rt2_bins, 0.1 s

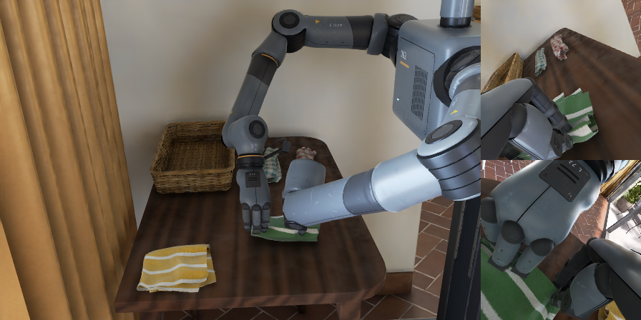R 486 83 52, 0 -10 -99, -1 99 -10, 0, tips 16 36 123, 24 52 125, 6 54 125, -13 48 121. L 391 85 48, 2 -11 -99, -1 99 -11, 0, tips 17 -32 123, 23 -47 124, 6 -46 124, -13 -48 121. Base. Camera 538 1063 648, -1 -92 -40, -100 3 -4

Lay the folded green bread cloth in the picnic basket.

0 128 128 128 128 128 128 255 128 128 128 128 128 128 128 128 128 128 128 128 129 128 127 128 128 128 255 127 141 133 130 114 132 128 116 130 127 122 128 128 128 128
